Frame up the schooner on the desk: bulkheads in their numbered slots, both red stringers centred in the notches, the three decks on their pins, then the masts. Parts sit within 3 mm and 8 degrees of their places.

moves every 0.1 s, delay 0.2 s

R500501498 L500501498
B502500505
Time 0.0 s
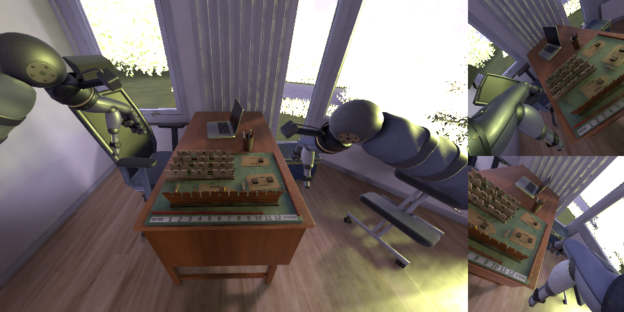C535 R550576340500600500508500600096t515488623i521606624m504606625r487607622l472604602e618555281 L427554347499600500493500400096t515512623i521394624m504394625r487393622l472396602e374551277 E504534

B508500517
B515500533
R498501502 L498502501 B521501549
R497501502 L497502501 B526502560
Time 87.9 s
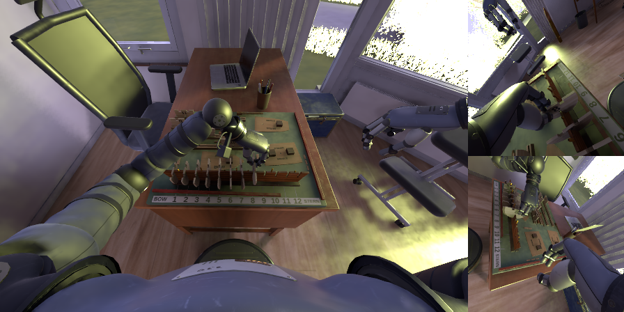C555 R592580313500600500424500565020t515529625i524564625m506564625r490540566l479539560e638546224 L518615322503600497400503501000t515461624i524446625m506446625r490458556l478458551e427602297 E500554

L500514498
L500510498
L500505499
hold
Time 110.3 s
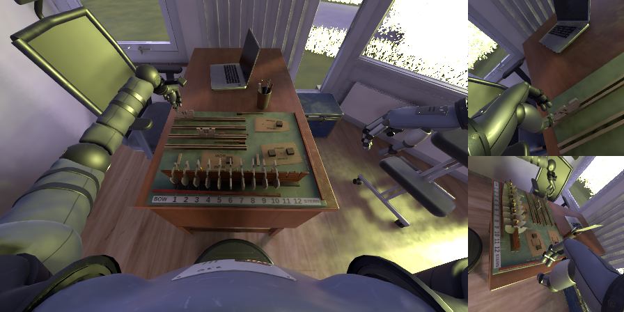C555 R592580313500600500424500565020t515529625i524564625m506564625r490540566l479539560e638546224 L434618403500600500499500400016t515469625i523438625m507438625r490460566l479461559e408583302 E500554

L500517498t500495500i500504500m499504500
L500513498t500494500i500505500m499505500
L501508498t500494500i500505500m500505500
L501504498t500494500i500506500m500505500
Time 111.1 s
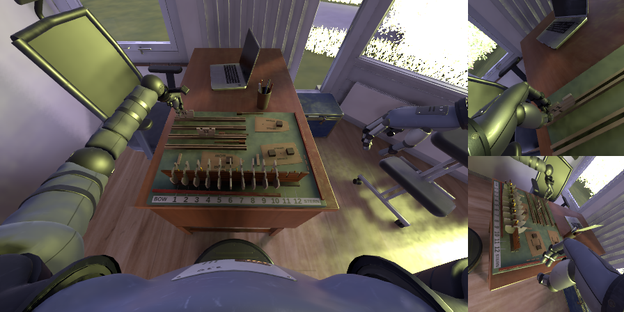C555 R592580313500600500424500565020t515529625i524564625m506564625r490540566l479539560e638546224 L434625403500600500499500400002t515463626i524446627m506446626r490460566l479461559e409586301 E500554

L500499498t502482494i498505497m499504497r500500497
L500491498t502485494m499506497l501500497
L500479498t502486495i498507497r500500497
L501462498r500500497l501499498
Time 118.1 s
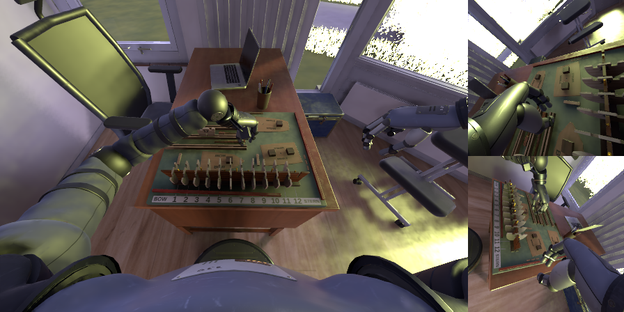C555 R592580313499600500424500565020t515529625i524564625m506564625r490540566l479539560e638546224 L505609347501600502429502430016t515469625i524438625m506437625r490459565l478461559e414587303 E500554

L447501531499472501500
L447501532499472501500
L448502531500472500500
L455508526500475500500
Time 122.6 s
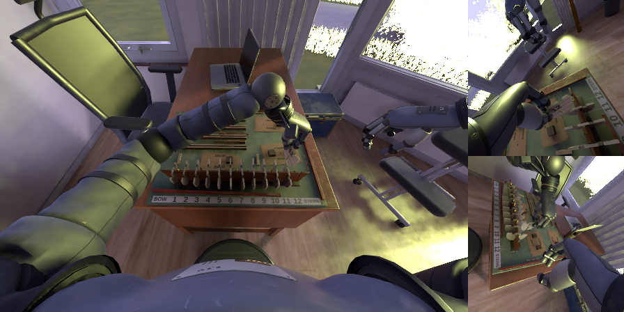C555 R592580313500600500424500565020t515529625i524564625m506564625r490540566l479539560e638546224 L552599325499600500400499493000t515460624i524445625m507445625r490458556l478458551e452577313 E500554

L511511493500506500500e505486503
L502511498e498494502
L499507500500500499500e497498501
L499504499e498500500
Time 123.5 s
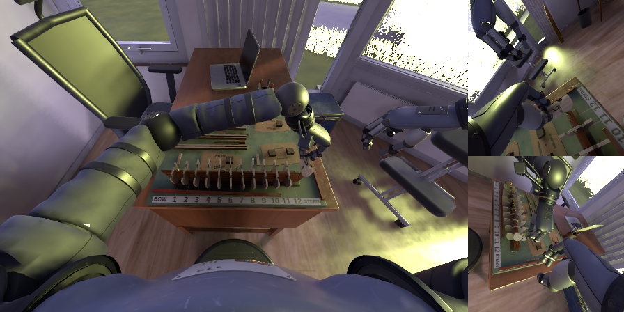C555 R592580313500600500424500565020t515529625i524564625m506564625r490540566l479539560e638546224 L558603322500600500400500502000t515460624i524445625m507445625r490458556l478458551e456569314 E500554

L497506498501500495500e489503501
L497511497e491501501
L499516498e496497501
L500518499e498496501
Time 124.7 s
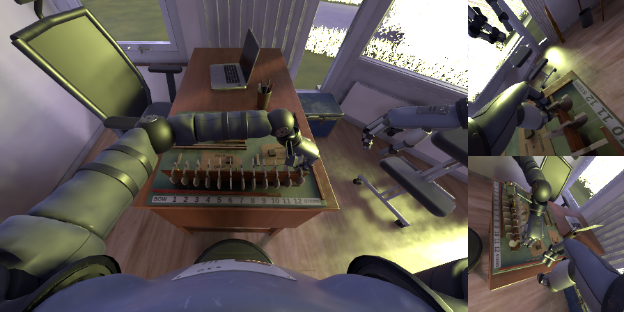C555 R592580313500600500424500565020t515529625i524564625m506564625r490540566l479539560e638546224 L557620322504600500400504502000t515460624i524445625m507445625r490458556l478458551e452572314 E500554

hold
hold
L500501499
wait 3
R495503497500495500500t500492500i500508500m500508500 L499501498t500494498i499503499m500503499r500499500
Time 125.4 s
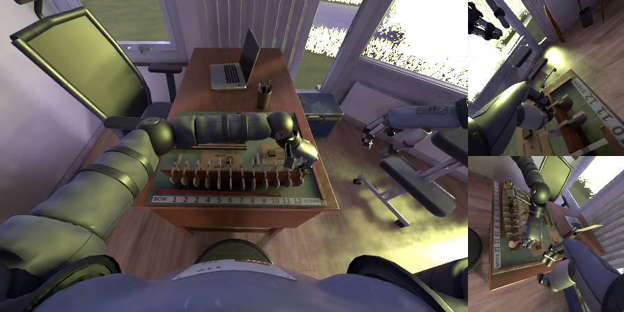C555 R592580313500600500424500565020t515529625i524564625m506564625r490540566l479539560e638546224 L557621322504600500400504502000t515460624i524445625m507445625r490458556l478458551e452573314 E500554

R489506496500489500500t500484500i500516500m500517500 Lt501500500i500501500m500501500r500500499
R480509495500482500500t500483500i500517500m500517500 Lt500502500i500499500m500499500r500501500
R473512494500476500500 L500500499t500502500i500497500m500497500r500501500
R470514493500472500500 L500491499t500503500i500496500m500496500
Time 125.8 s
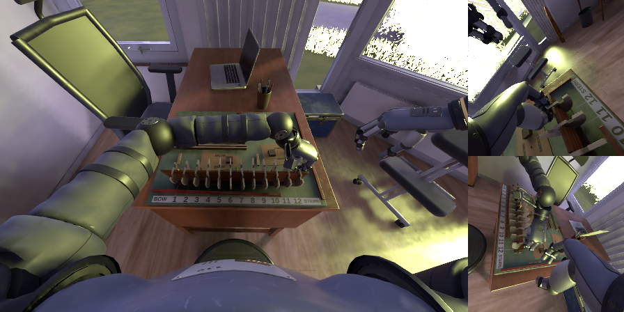C555 R588582312500600499415500553048t515516625i524578626m506579626r490540566l479539560e639547228 L557621322504600500400504502003t515462625i524444626m507445626r490458556l478458551e452573314 E500554

R469514492500472500500 L499479499501501500500t500499500i500500499m500500499r500499500
R469513492500472500500 L493466497501503500500t500508500i500493500m500493500r500501502l500501503
R469513492500472500500 L483459496500506500500t500516500i500485500m500485500r500501506
R469514493500472500500 L464471493500513500500t500523499i500477500m500479500r500501505l501502506
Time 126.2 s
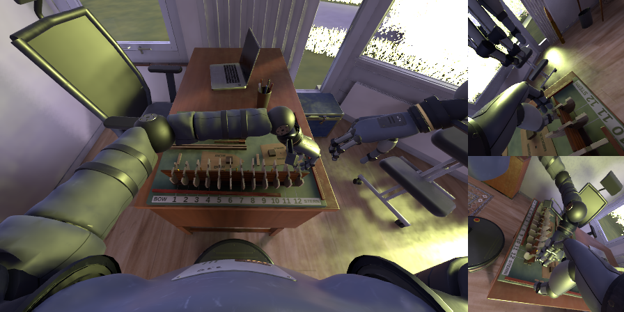C555 R573589309500600499400500508057t515511625i524583625m506583626r490540566l479539560e639551241 L555610321504600501400504505013t515467625i524438625m507439625r490459557l478459553e451569315 E500554

R468514493500472500500 L446490491500520501500t500519500i500482500m500482500e458500500
R468513493500471500500 L437500490499523501500r500499504l500500503
R468513492500471500500e485514547 L437501489499523501500t500505500r500500504l500500502
R469514492500472500500e481513547 L438501488500523501500r500500502
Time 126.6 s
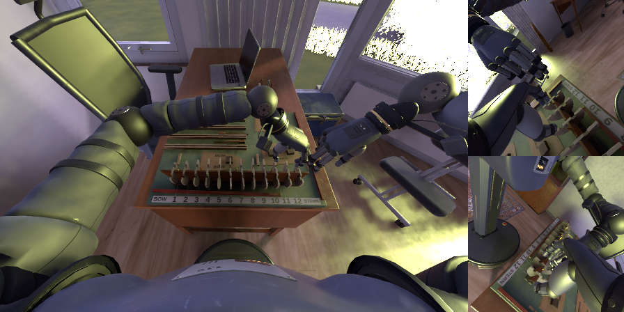C555 R561594306500600499404500471057t515511625i524583625m506583626r490540566l479539560e636556258 L536605318504600500404504529054t515488625i524418625m507419625r490460562l479461557e434567315 E500554

R470514493500472500500e478512547 L438502489500524501500r500500502
R469514493500472500500e475514546 L437502489499524501500l501500501
R469514493500472500500 L437502489499523501500r500500501
R469514492500472500500 L438501489500523501500
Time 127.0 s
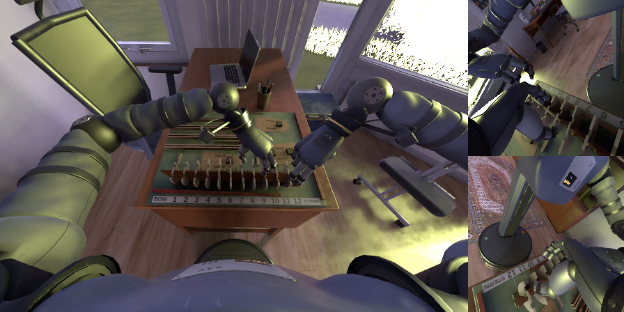C555 R548599304500600500425500434057t515511625i524583625m506583626r490540566l479539560e627561277 L509605314503600499420503559057t515489624i524417625m507418625r490460566l479461559e415569310 E500554

R469513492500472501500 L438502489500523502500
R469513492500472501500 L438502489500523502500e470496483
R469515493500472500500 L437502489500524501500e469494481
R470518493501474500500 L437501489500524501500e469493479
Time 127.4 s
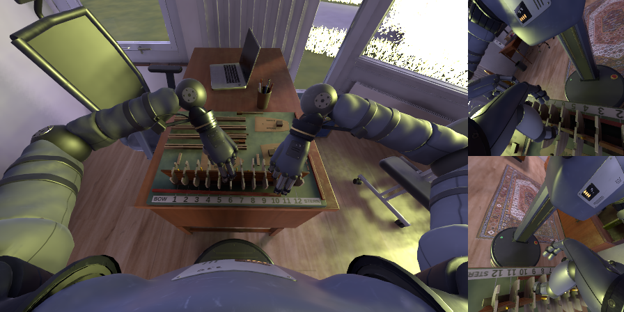C555 R532606300500600499464499407057t515511625i524583625m506583626r490540566l479539560e612567294 L479605309502600499447502585057t515489624i524417625m507418625r490460566l479461559e400569302 E500554

R473522493501476500500 L438502489500523502500
R482527495500483500500 L438502489500523502500e473491477
R490531496500490500500 L439502489500523501500e471480475
R496530497 L444507489500521501500e476477477
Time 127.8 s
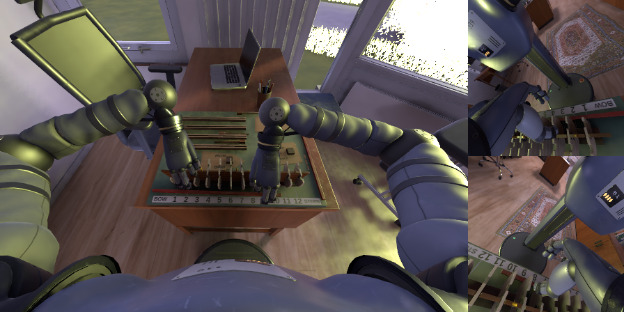C555 R523615299501600500493500400057t515511625i524583625m506583626r490540566l479539560e596573304 L456605305501600500475501597057t515489624i524417625m507418625r490460566l479461559e386566291 E500554

R499526498500499501500 L451515490500519501500e480484478
R501521499 L467527493500513501500e489496486
R501516500 L483535497500506501500e497506495
R501509500 L494538499
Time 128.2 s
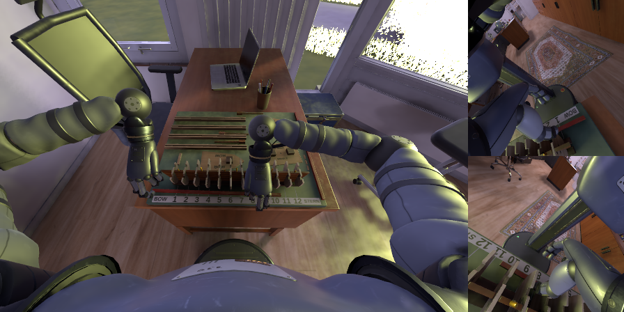C555 R522626298500600499497499400057t515511625i524583625m506583626r490540566l479539560e594579303 L436611302501600500502500600057t515489624i524417625m507418625r490460566l479461559e376559281 E500554

L499536499
L500528498
L500519498
R500501499 L501510499
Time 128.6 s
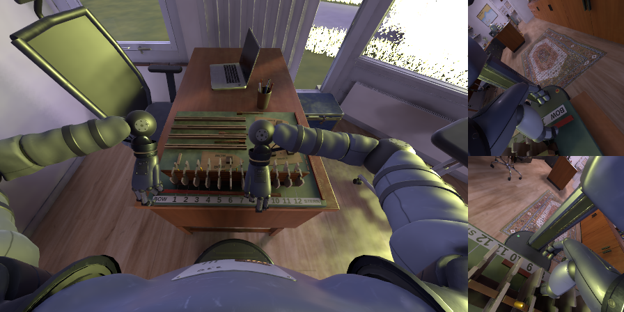C555 R522628298500600500496500400057t515511625i524583625m506583626r490540566l479539560e594580303 L434625302500600500503500600057t515489624i524417625m507418625r490460566l479461559e377564280 E500554

hold
hold
hold
hold
R502508499 L500507499
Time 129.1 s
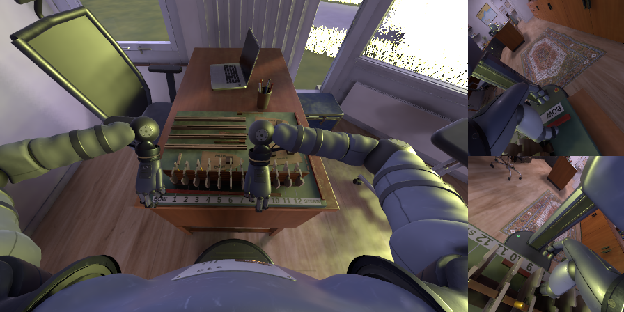C555 R522628298500600500496500400057t515511625i524583625m506583626r490540566l479539560e594580303 L434628302500600500503500600057t515489624i524417625m507418625r490460566l479461559e377565281 E500554

R503516500t500505500i500496500m500496500 L501514499t500496500i500504500m499504500
R502517500t500506500i500495500m500495500 L501516499500501501500t500495500i500505500m499505500
R501512500i500495500m500495500 L501512499t500495500i500505500m500505500
R500507499t500505500i500495500m500495500 L500507499500500500500t500496500i500505500m500505500
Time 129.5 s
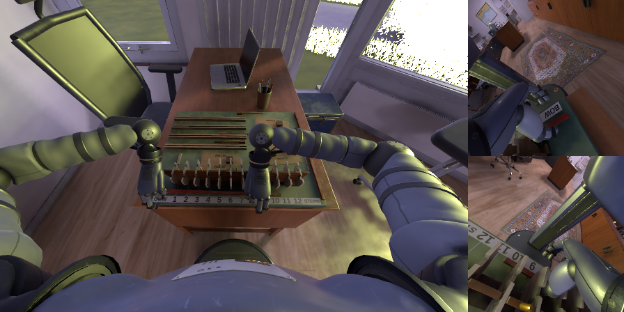C555 R522633299500600499496499400049t515515625i524579625m506579626r490540566l479539560e594582302 L434633302500600500504500600049t515486624i524421625m506421625r490460566l479461559e378567281 E500554

Ri500495500m500494500 Lt500496500i500505500m500505500
Rt500504500i500495500m500494500 Lt500496500i500505500m500505500
Rt500505500i500495500m500494500 Lt500496500i500505500m500505500
R501502498500500500500i500495500m500494500 Lt500496500i500505500m500505500
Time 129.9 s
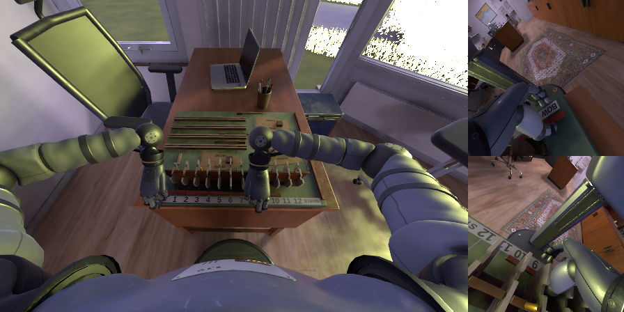C555 R522634299500600500496500400042t515517625i524574625m506573626r490540566l479539560e594582302 L434634302500600500504500600040t515482624i524427625m506427625r490460566l479461559e378567281 E500554

Rt500506500i500495500m500494500 Lt500496500i500505500m500505500
Rt500506500i500495500m500494500 Lt500495500i500505500m500505500
Rt500507500i500495500m500499500 Lt500495500i500505500m500505500
Rt500508499i500495500 Lt500495500i500505500m500505500
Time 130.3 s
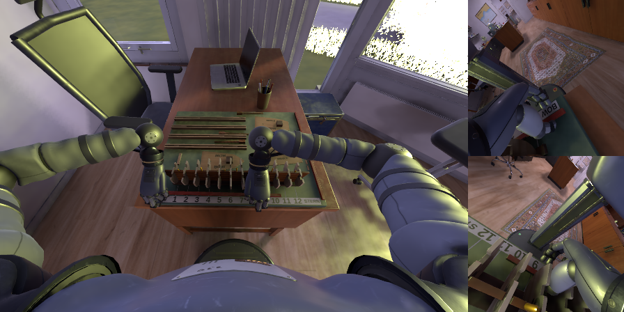C555 R522634299500600500496500400031t515520625i524567626m506567626r490540566l479539560e594582302 L434634302500600500504500600027t515476625i524434625m506434625r490460566l479461559e378567281 E500554

Rt500508499i500495500m500500499 Lt500495500i500505500m500505500
R500502499t500508499i500494500 Lt500495500i500505500m500505500
R500502499t500506500i500494500 Lt500495500i500505500m500505500
R500503499t500505500i500494500 L501502499t500495500i500506500m500505500
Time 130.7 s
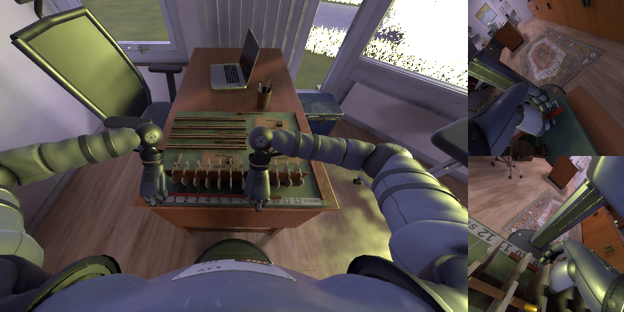C555 R522634299500600500496500400022t515527624i524562626m506567625r490540566l479539560e594582301 L434634302500600500504500600017t515471625i524439626m506439625r490460566l479461559e378567281 E500554

R501505500t500504500i500493499 L501503500t500495500i500506500m500505500
Rt500505500i499492499 Lt500495500i500506500m500505500
Rt500505500i499492499 Lt500499500m500503500
Rt500505500i499496500 Lt500493497i499503498m500502498
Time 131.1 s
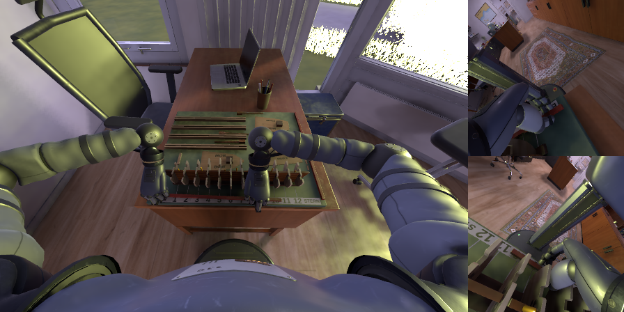C555 R522634299500600500496500400015t515532625i524556626m506567625r490540566l479539560e594583302 L434634302500600500504500600007t516467625i524445626m506445626r490460566l479461559e378568282 E500554

Rt501505498i499496498m500498499 Lt500487496i498505497m500504497r500500497l500500498
Rt501510496i498494497m500495498r500500497l500500498 L500503500t501483494i498506497m499506496
Rt501514495i498491496m500493498 Lr500500497l500500497
Rm500495499r500500497l501500497 Lt501485495i499507497r500500497
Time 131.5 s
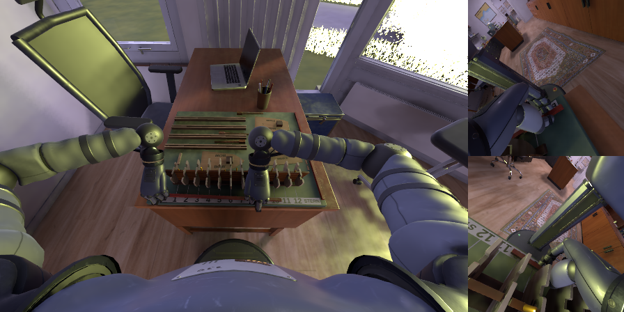C555 R522634298500600499496499400011t515534624i524555626m506564624r490540565l479539559e594583302 L434634302500600500504500600005t515466624i523446625m506445625r490460564l479461558e378568282 E500554

Rr500500497l501501497 Lr500500497l501499498
Rm500499500r500500497 Lr500500497l501499498
Rr500500497l500500498
R501504501i498490497r500500497l500500498 L501501499r500499497l500500498
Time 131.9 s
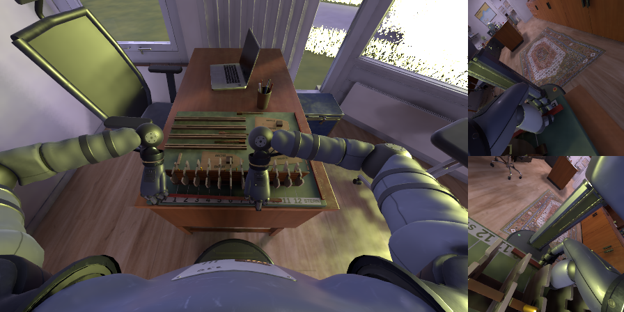C555 R522634299500600499496499400007t515535624i524556626m506559623r490540561l479540555e594583302 L434634302500600500504500600005t515465624i524446625m506445625r490460560l479460555e378568282 E500554

R501498501 L501495499
R501491500i497489496m500499499r500501498l500501498 L500488499r500499497l500500498
R501482499t501512496i497487495r500501498l500501498 L500481499
R501478498e499486506 L500478499
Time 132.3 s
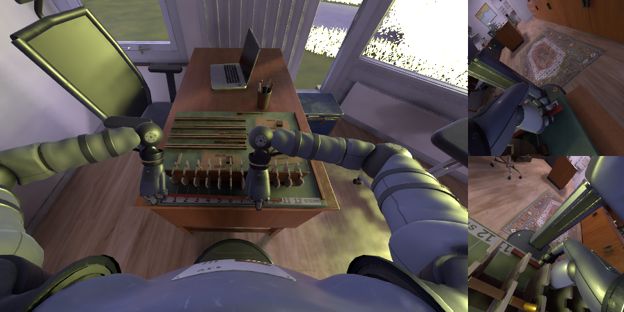C555 R522632298500600499496499400007t515536624i525556627m506559623r490540558l479540553e595582301 L434632302500600500504500600005t515465624i524445625m506445625r490459558l479460553e378567281 E500554

R500477498e499486506 L500478498r499499499l500499499
R500478499t501513496i496488496m500500501r500501499l500501499 L500478499
R501478499 L500478500
R501476499 L501476499e501489504
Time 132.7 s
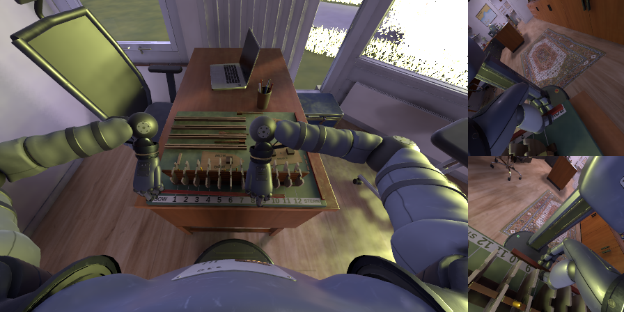C555 R522622299500600500496500400007t515535624i525555626m506558622r490541557l478541552e595577304 L434622302500600500504500600005t515465624i524445625m506445625r490458556l478459551e377563280 E500554

R501469499r499502499 L501469498
R502464502 L503464501e504482508
R513468516500499500500e506470504 L513468514500499500500e513479522
R526477532500498500500e512463501 L526477529e526478536
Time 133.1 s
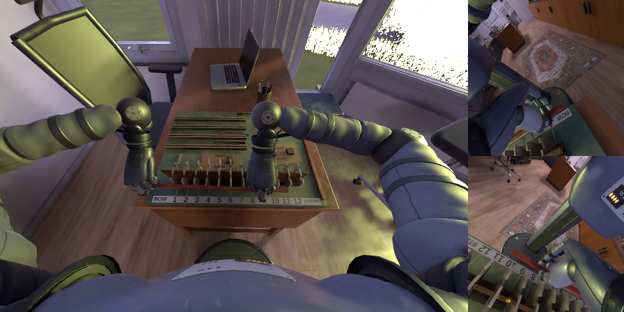C555 R523608300500600500497500400007t515535624i524555627m506558623r490543556l478542551e595571306 L435607303500600500503500600005t515465624i524445625m506445625r490458556l478459551e376557281 E500554

R535489544e514462498 L535488539500498500500e535484543
R537500546500498500500e509468498 L537500541500498500500e539488540
R529514536e503484499 L529515531e533496530
R518524522e498501501 L518524519e525505520
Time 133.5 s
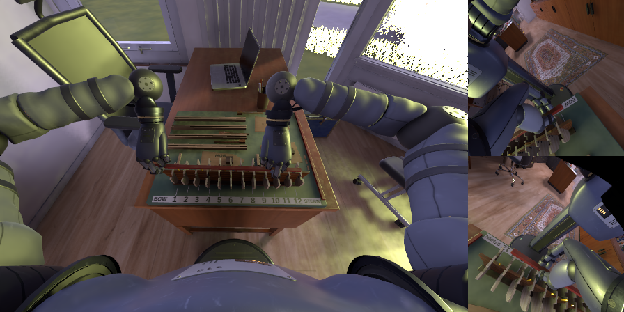C555 R535603316500600499498499400007t515535624i524555627m506558623r490543556l478542551e601555304 L447602317500600499501501600005t515465624i524445625m506445625r490458556l478459551e388549296 E500554

R508524510e495508503 L507524508
R502518502 L502518502
R500512499 L500511499
R500508498 L500507498
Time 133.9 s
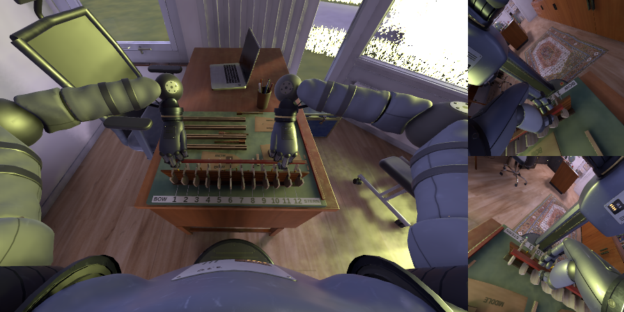C555 R541611322500600499499499400007t515535624i524555627m506558623r490543556l478542551e602555304 L452611323500600499501501600005t515465624i524445625m506445625r490458556l478459551e395551301 E500554

L500504498500499500500
R500502499500499500500
L500501499
hold
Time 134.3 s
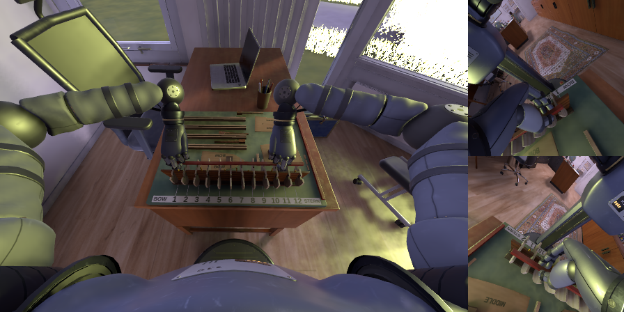C555 R540613323500600500499500400007t515535624i524555627m506558623r490543556l478542551e601556304 L452613323500600500500500600005t515465624i524445625m506445625r490458556l478459551e395552301 E500554

hold
Lt502486496i498508497m500507497r500499500
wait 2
R501500497 L501501498500501500500
R502500495501501499500 L502502498
R502503495 L502503497
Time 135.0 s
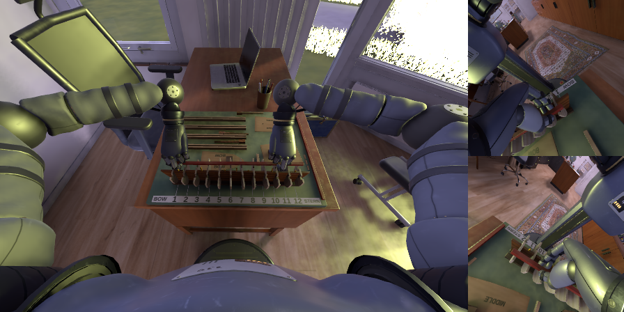C555 R541613322500600500499500400007t515535624i524555627m506558623r490543556l478542551e602556304 L452613323500600500501500600005t515465624i524445625m506445625r490457556l478459551e395552301 E500554

R502506496500500501500 L502505497
R501507497 L501505498
Rt502512497i497487495 L500504498
R500502499
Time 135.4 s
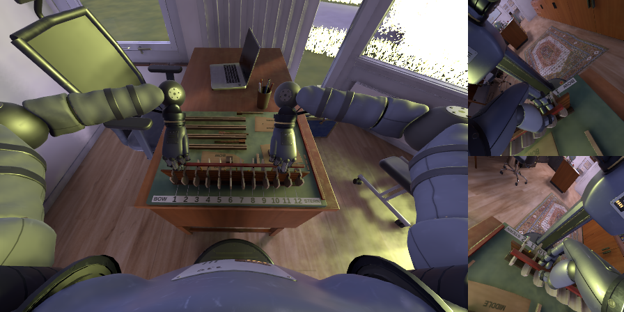C555 R541615321500600500499500400006t515535624i524555627m506558623r490543556l478542551e603557303 L453615322500600500501500600005t515465624i524445625m506445625r490457556l478459551e395553301 E500554

R500502499
hold
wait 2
R501502499t501507498i498493498 L500501499t501493498i499504499m500504499
R501503499t500501500i500500501 L500502499t500499500i500501500m500501500
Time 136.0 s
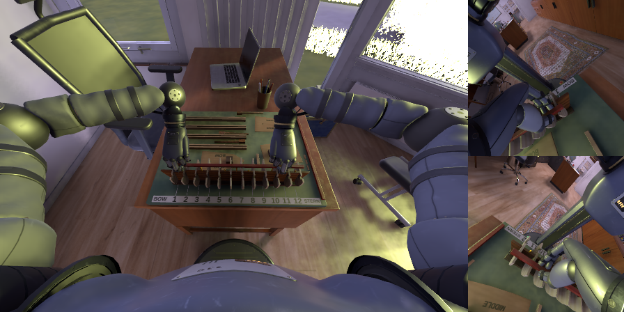C555 R541615321500600500499500400007t515535625i525555627m506558623r490543556l478542551e603558303 L453615322500600500501500600005t515465624i524445625m506445625r490457556l478459551e395554301 E500554

Rt500498500i500501500m500502500 Lt500502500i500499500m500499500
Rt500497500i500503500m500504501 Lt500503500i500497500m500497500
Rt500497500i500505500m500505501 Lt500503500i500496500m500495500
R500501499i500503500 L501499499i500496500m500496500
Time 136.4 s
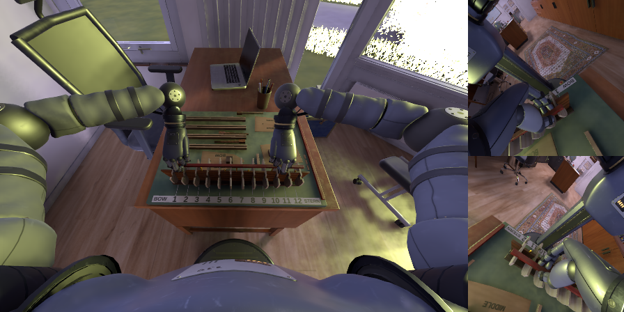C555 R541616321500600500499500400010t515532625i524556627m506558622r490543556l478542551e603558303 L453616322500600500501500600009t515468625i524444625m506444625r490457556l478459551e395554301 E500554

R500494499i500503500 L501492499t500501500m500496500
R500486498i500503500m500504502 L501485498t500499500i500497500
R500483498i500505500r500499502l500499501 L500483498i500498500m500498500r500502502l500501502
R500486498t500501499i500504499m500500501r501497503l501498505 L500486499r500501504l500501503
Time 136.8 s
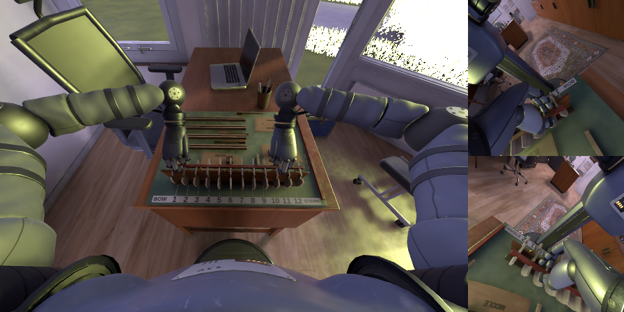C555 R541613321500600500499500400016t515531625i524559626m506562623r490543556l478542551e603556303 L453612322500600499501501600015t515470625i524440625m506440625r490457556l478459551e395552301 E500554

R500492499i500502499m500498501r500498506l500499503 L500493499r500503505l500501503
Rr500499504l501498504 L500498499r500501506l501502503
Rl501498503 Ll501502503
Ri500499500r500500502 Lr500499503l501501503
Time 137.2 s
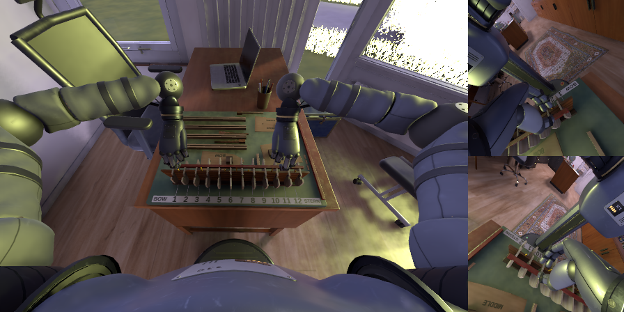C555 R541609321500600500499500400016t515532624i524563625m506562625r490540561l478540555e603555303 L453608322500600499501501600015t515469625i524439625m506438625r490460562l478460555e394551301 E500554

Rr500500502l500500502 Lr500500502
Rm500501501r500500502 Lr500500502l500500502
Rr500500502l500500502
Rr500500502
R501501499500501500500t500499500i500502500m500501500r500500502l501500501 L502500499t500501500i500498500m500498500
R504501504500504500500 L507495498500498500500e506496504
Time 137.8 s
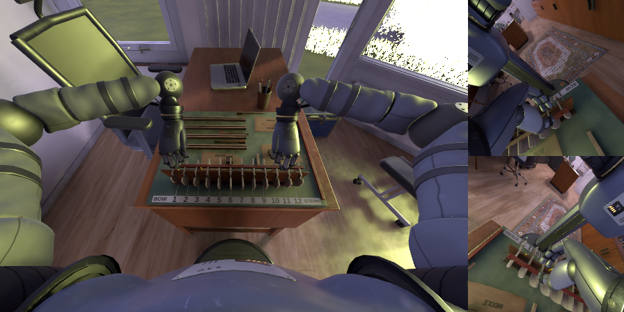C555 R541609321500600500499500400015t515532624i524562625m506562625r490540564l478539559e603555303 L453608322500600499501501600015t515469625i524439625m506438625r490460566l478462559e394551301 E500554

R509502511500509500500 L516490497500495500500e510494507
R516504519500517500500 L534493494499488500500e519498513
R521505527500523500500 L552498492498482500500e526505517
R524505532501526500500 L561500492497479500500e530507518
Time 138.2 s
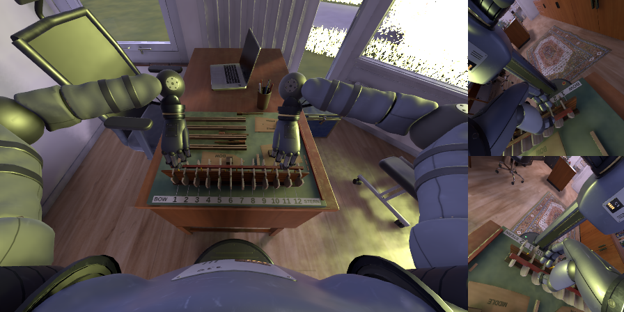C555 R544610325500600500489500401018t515531624i524564625m506563625r490540566l479539559e605556302 L458606322500600499495501600018t515470625i524437625m506437625r490460566l478462559e398550303 E500554

R524505532501527500500 L563501491497478499500e530506517
R524505532501527500500 L563501490497477498500e530505515
R524505532500527500500 L563501490498477498500e530507513
R524504532500527500500 L563501491498477498500e530506512
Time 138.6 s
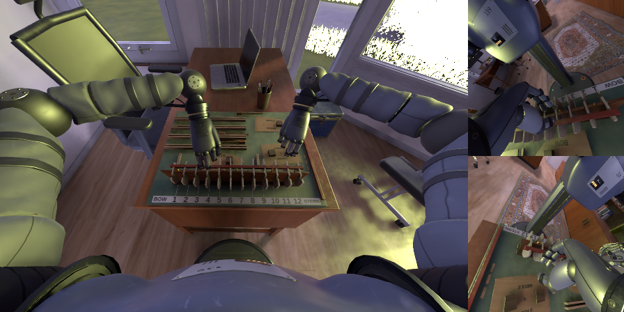C555 R553611339500600500452500412018t515531624i524564625m506563625r490540566l479539559e609556298 L483605318501600495465505593018t515470625i524437625m506437625r490460566l478462559e410551310 E500554

R524505532501527500500 L563501491498477497500e531503511
R524506531501527500500e495503504 L563501491498477497500e530503510
R524505531501527500500e493500506 L563500490498477497500e532502509
R523504531501527499500 L563501490499477497500e535500508
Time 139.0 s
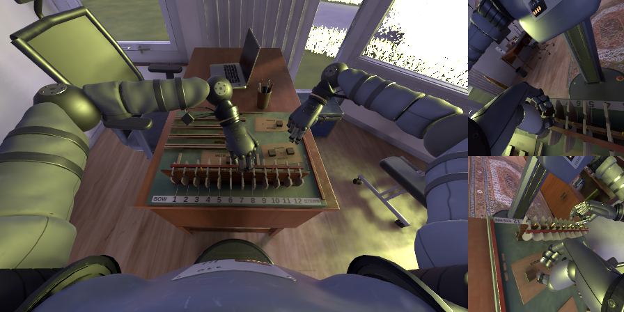C555 R564613353500600499421500439018t515531624i524564625m506563625r490540566l479539559e609557298 L511605315505600492436509576018t515470625i524437625m506437625r490460566l478462559e423551314 E500554

R523505532501527499500 L562502491499477497500e536497506
R523506532501527500500 L563501491499477497500e538492504
R522509530501525500500 L563500490500477496500e543488502
R516519522501519500500 L563501490500477496500e546486499
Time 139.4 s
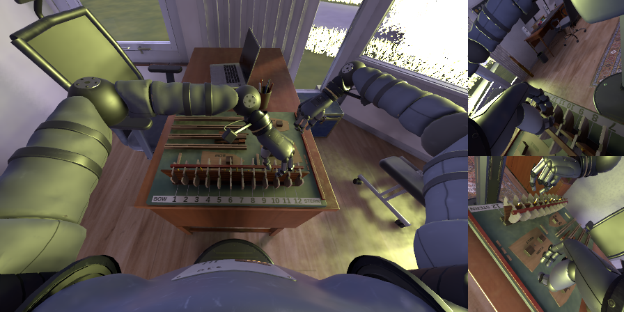C555 R576616370500600499402500481018t515531624i524564625m506563625r490540566l479539559e607558300 L541606311512599492413514546018t515470625i524437625m506437625r490460566l478462559e439548317 E500554

R510529512501512500500 L562501490500477496500e549491496
R504527504500506499500 L560505490500478497500e547503494
R501518500 L555510491500480497500e546513492
R498509498 L539521493501486497500e532528494
